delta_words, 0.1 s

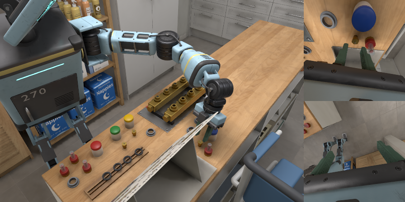R -647 419 370, 0 100 0, -80 0 -59, 110. L 170 701 605, -22 96 -17, 61 0 -79, 32. Base. Camera 763, -2 65 76, 100 3 0

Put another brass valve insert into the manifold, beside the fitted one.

R right 0 L down 12 ccw 5 B500500500
